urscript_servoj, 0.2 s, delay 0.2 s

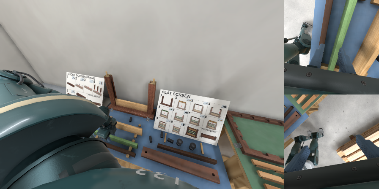R joints -3 119 27 91 -58 110 -166, 348 -443 544, 0 0 -100, 0 -100 0, 110. L joints 72 102 -121 132 -125 53 -25, 190 396 89, 0 0 -100, 91 40 1, 34. Torso joints 446. Base. Head 42 38. Camera 93 57 647, 59 53 -61, 67 -75 0
servoj([-0.0467, 2.0790, 0.4683, 1.5846, -1.0200, 1.9237, -2.8919]) # right
rq_move(0) # right
servoj([1.2556, 1.7781, -2.1111, 2.3050, -2.1804, 0.9269, -0.4372]) # left
rq_move(177) # left
set_torso([0.446])
set_base([0.000, 0.000, 0.0000])
set_head([0.7281, 0.6604])

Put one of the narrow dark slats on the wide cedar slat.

servoj([1.2055, 1.7595, -2.1892, 2.3230, -2.3191, 0.8633, -0.3265]) # left
set_base([0.000, 0.000, 0.0001])
set_head([0.7258, 0.6600])
